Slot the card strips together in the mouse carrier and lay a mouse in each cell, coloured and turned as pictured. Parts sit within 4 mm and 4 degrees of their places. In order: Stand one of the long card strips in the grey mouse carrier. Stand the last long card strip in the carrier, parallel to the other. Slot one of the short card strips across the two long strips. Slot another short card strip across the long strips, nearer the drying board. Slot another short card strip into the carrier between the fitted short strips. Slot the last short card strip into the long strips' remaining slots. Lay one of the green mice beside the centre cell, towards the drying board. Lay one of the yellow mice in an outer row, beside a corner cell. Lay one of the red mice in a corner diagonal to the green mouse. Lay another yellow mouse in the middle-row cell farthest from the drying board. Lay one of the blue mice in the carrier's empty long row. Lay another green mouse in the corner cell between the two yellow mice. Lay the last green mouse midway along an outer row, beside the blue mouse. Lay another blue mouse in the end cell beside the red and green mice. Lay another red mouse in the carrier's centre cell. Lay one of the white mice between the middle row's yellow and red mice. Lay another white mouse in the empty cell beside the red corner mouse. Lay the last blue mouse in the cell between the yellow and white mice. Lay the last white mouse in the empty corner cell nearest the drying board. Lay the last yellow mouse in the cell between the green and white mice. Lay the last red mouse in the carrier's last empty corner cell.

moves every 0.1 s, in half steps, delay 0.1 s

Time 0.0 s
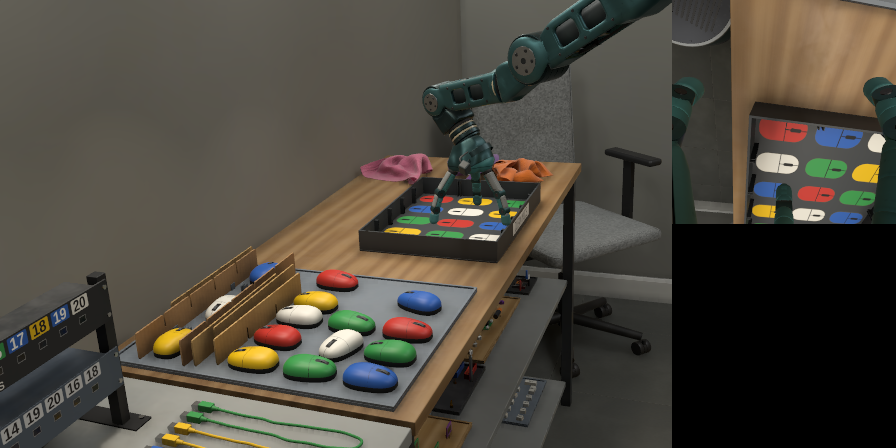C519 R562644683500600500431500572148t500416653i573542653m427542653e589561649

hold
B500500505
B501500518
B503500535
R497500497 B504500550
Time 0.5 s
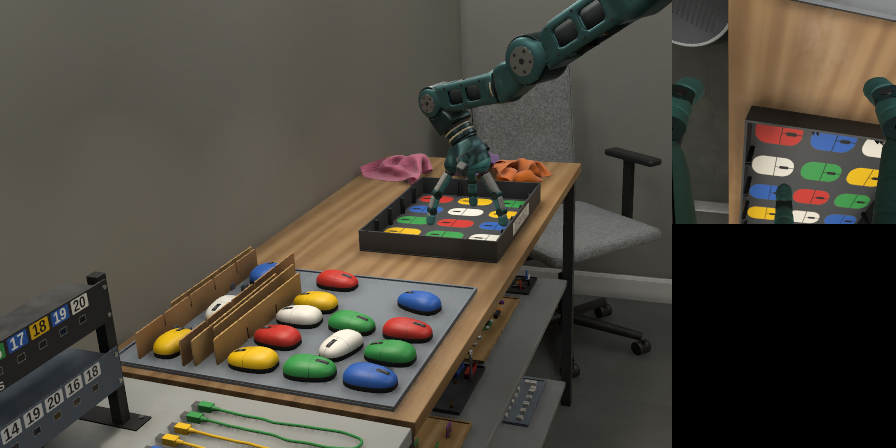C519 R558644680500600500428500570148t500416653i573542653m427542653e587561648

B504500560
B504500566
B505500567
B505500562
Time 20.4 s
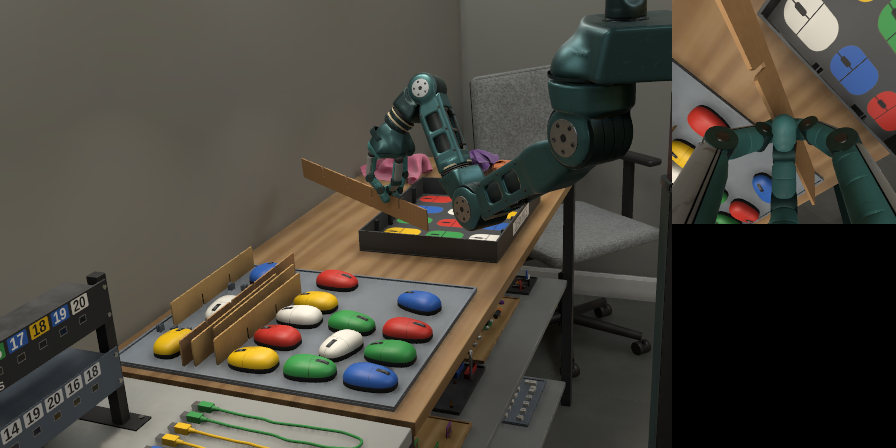C519 R523637698493600500597506477007t500492651i507504652m517490635e563630656

R614506598500548494500i477485482m495500504
R602514583502544493500i478485483m495500504
R584520563503538495500i478485483m495500504
R560524544501528496500i478485483m495499504
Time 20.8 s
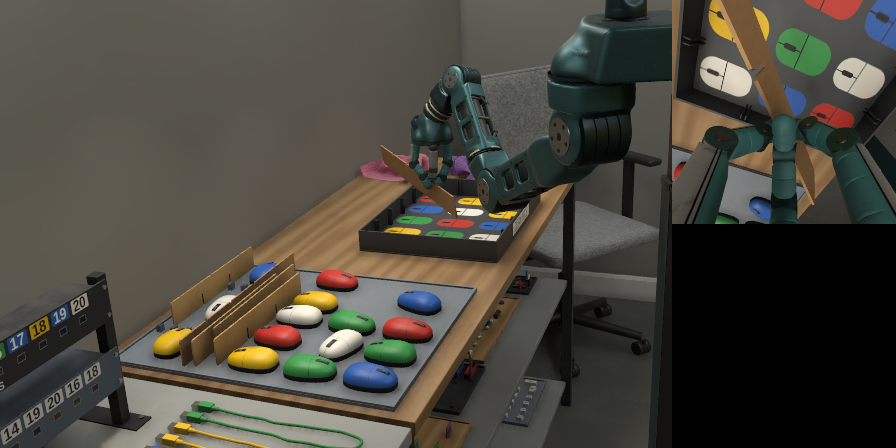C519 R547638719498600499583501445007t500492651i507504652m517490635e576626663

R538526528501518497500i478484483m495499504
R519528513501510497500i478484483m495499504
R505526503i478484482m495499503
R497516499502500499500i478484482m494499503
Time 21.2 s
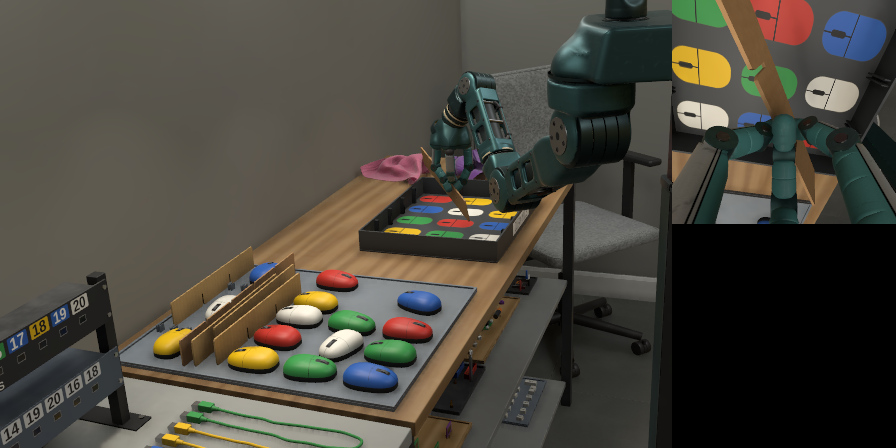C519 R557644726500600500574500432007t500492651i507504652m517490635e581627664

R497504499i478484482m494499503
Ri478484483m494499504
Ri478484483m494499504
R502500499i478484482m494498504
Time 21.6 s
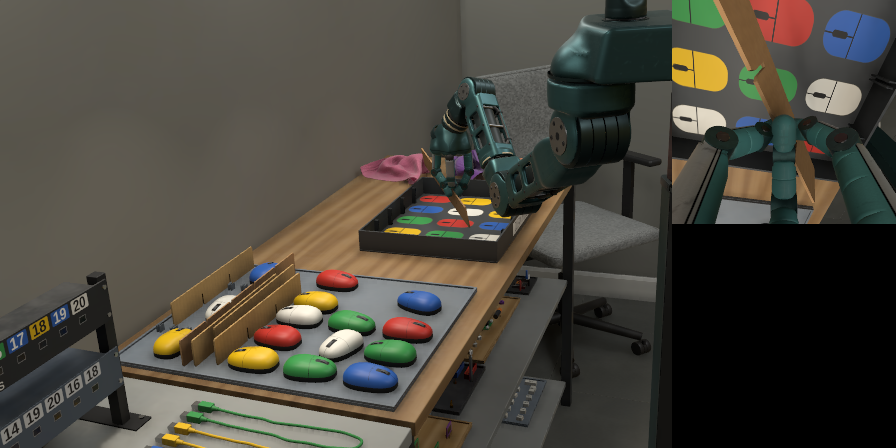C519 R557646726500600500573500432007t500492651i507504652m516491634e581629663

R516504491497504505500i478484483m494498504
R531508484497506511500i478484483m494498504
R538508481496508514500t499520487i479484483m494498504
R539508479495508512500i479484483m494498504
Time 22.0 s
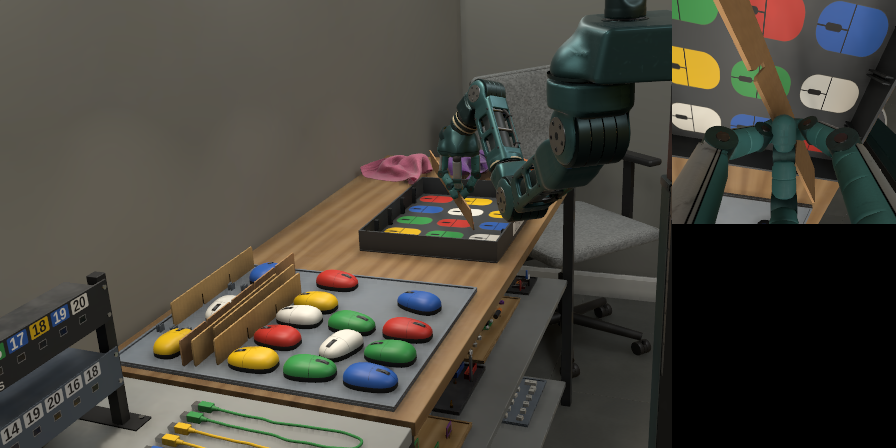C519 R562647723494600499571504429007t500492651i507504652m516491634e586633661

R538508479495508512500i479484483m494498505
R538510479495508512500i479484483m494498505
R538508481495508512500t499520487i479484483m494498504
R536512482495508512500t499520487i479484483m494498504
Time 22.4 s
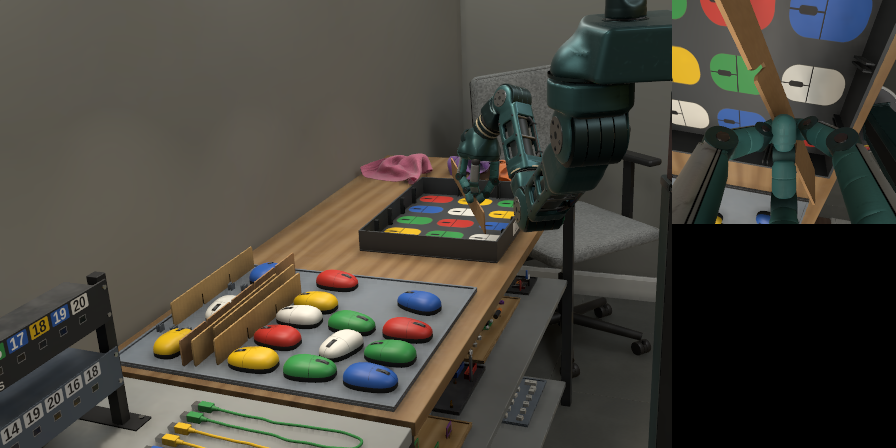C519 R569649719486599496566507425007t500492651i507504652m517490635e591636659

R522522489496506508500t499520487i479484483m494498504
R507534496t499520487i479484484m494498504
R500536500t499520487i479484484m494498504
R498532501t499520487i479484484m493498504
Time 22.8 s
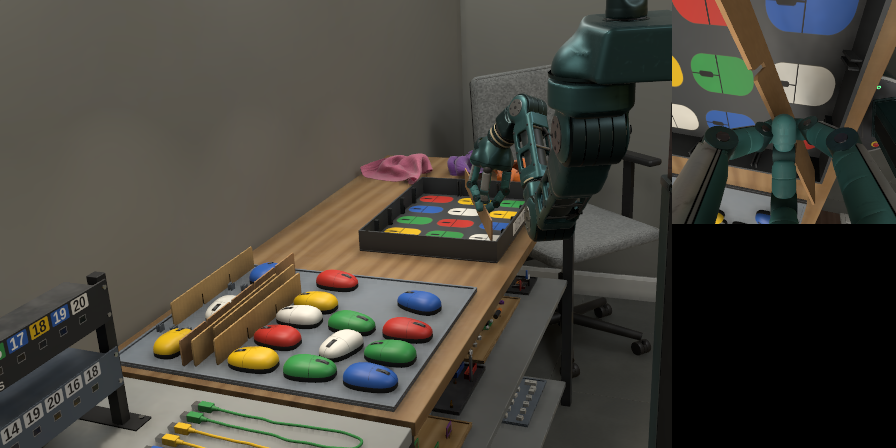C519 R573654717481598495563508423007t500492651i507504652m517490635e595641656

R500522500t499520487i479484484m493498504
R499514498t499520487i480484484m493498504
Ri480484484m493498504
Ri480484484m493498504
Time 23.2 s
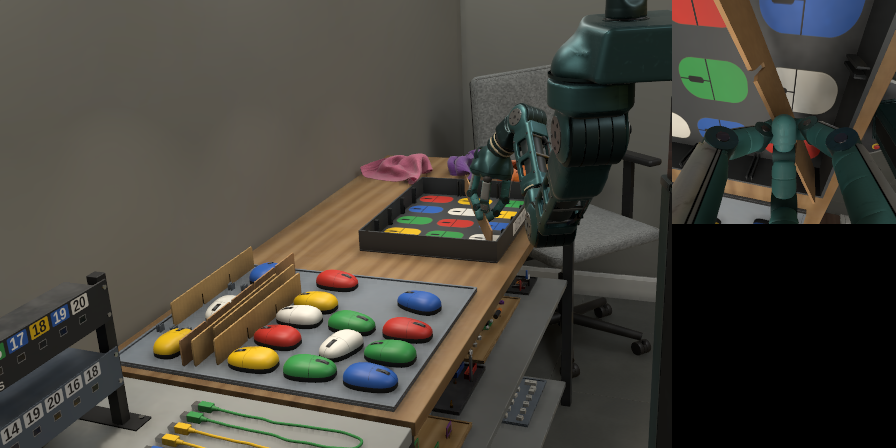C519 R573659717481598495563508423007t500492651i507504652m517490635e595643653

Ri480484484m493498504
Ri480484484m493498505
R502500499t499521487i480484484m493498505
R501504497i480484484m493498504
R502506493i480484484m493497504
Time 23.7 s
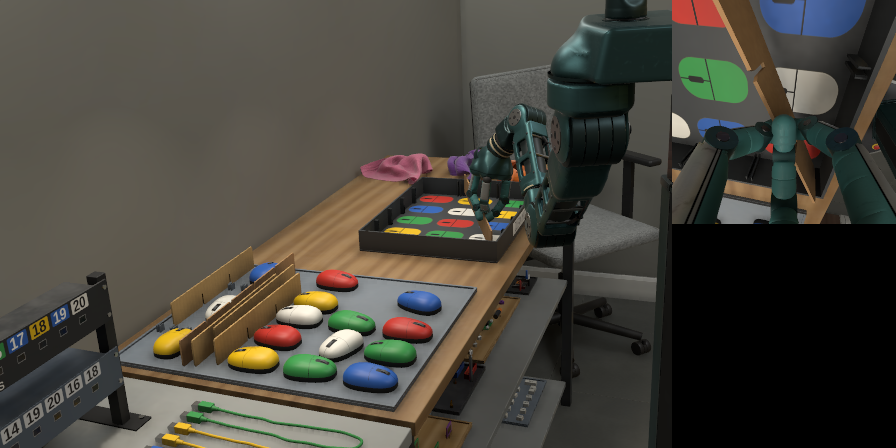C519 R573659717481598495563508423007t500492651i507504652m516491635e595643653

R501508491t499521486i480484484m493497504
R502508493t499521486i480484484m493497504
R502508493498500501500i481484485m493497505
R502506493i481484485m493497505
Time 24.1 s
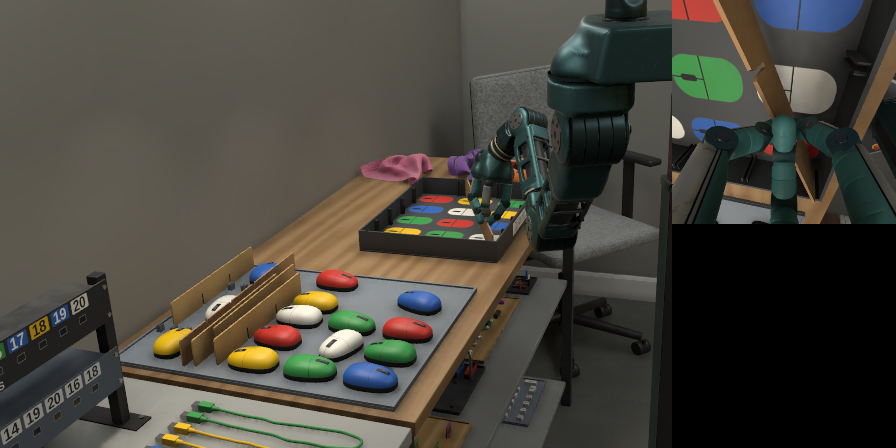C519 R573661715481598495563508423007t500492651i507504652m516491634e596645652

R503506495i481484485m493497505
R501506497t499521486i481484484m493497504
Rt499521486i481484485m493497504
Rt499521486i481484485m493497504
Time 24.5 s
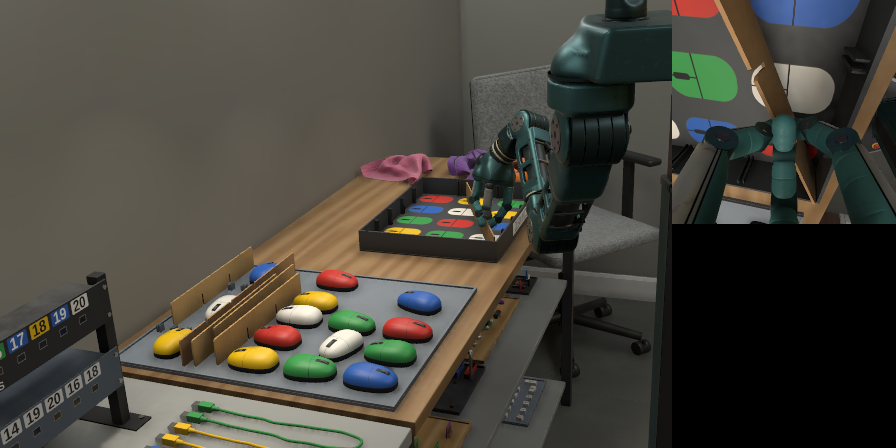C519 R574662714481598494563508423007t500492651i507504652m517490635e596646651

Rt499521486i481484485m493497504
Rt499521486i481484485m492497504
Rm494503501
Rt500517490i487492492m496502501
hold
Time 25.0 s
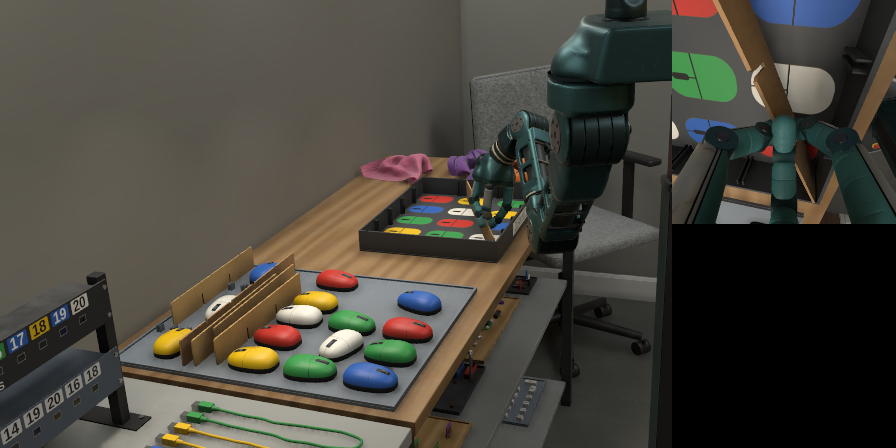C519 R574662714481598494563508423007t500492651i507504652m516491633e596646651

hold
Ri485492491
Rt500515491
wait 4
R496500501500500494500
R492500502500500487500
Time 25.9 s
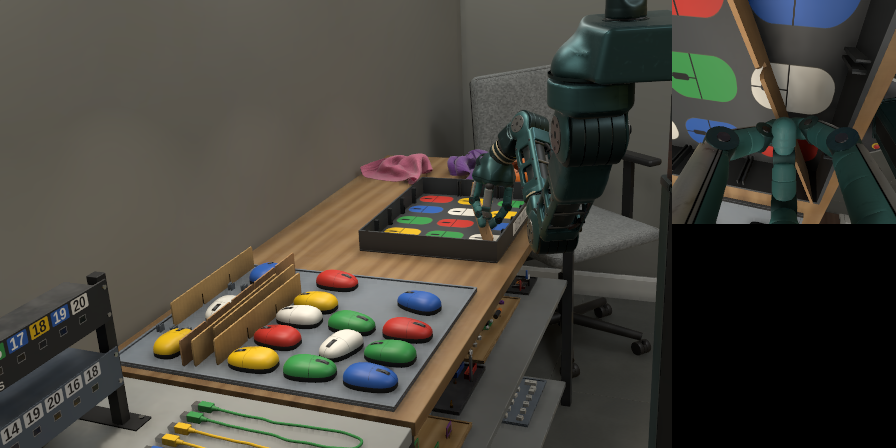C519 R574662714481598494563508423006t500493651i508505652m515491633e596646651

R490500503500500485500
R492498502499500484500
R492498502501500483500
R494498502501500485500i488493493
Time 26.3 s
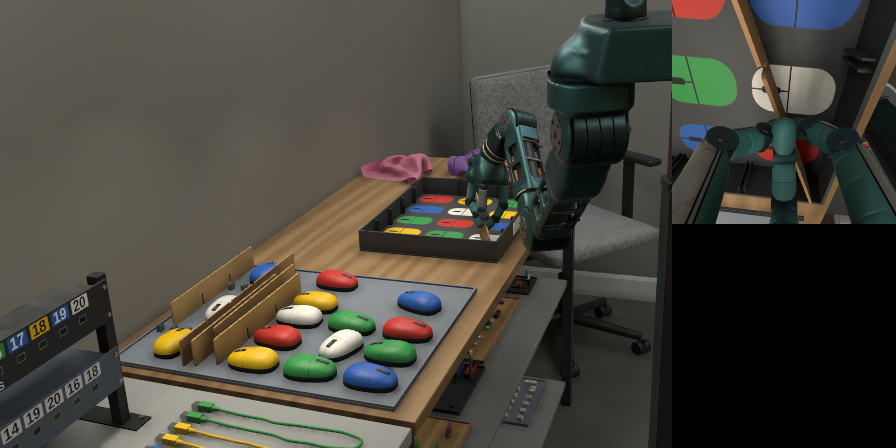C519 R572662715491599494564501423006t500493651i508505652m515492633e592644652

R496500499
hold
hold
hold
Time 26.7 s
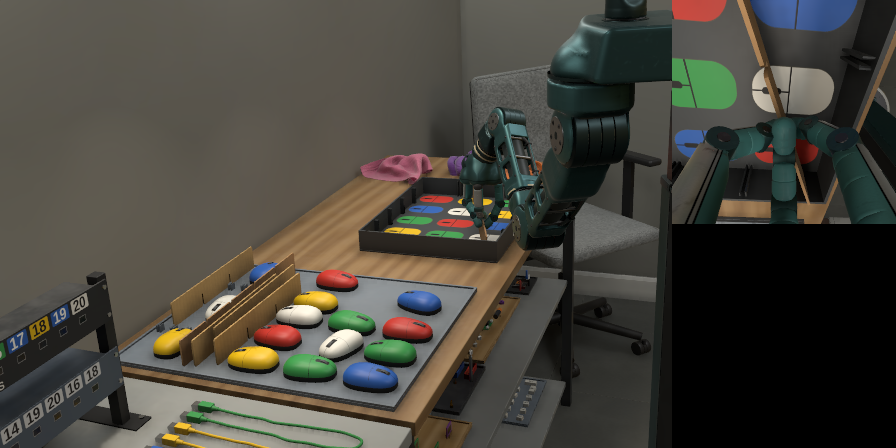C519 R572662715498600494564497423006t500493651i508505653m515492633e590644653

R497500499500500494500i487493492
R494500500501500489500
R492500501500500487500
R494498500500500487500
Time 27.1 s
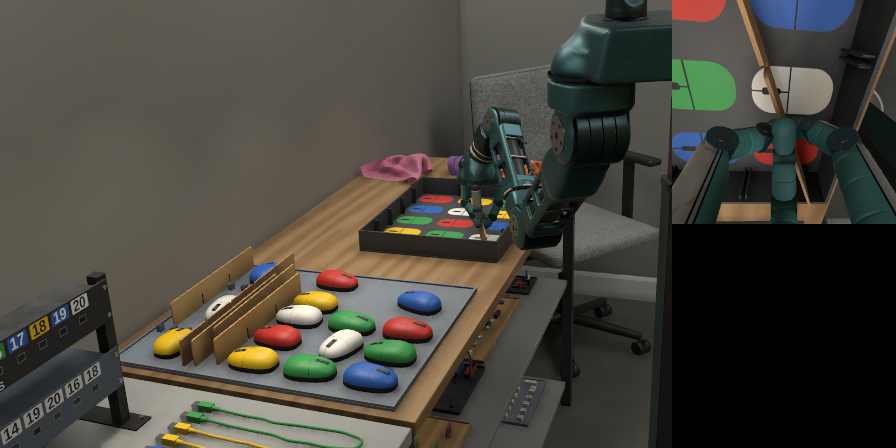C519 R571662715503600494564494423006t500493651i508505653m515492634e588643653

hold
hold
R500500500
hold
Rt500498498i505503500
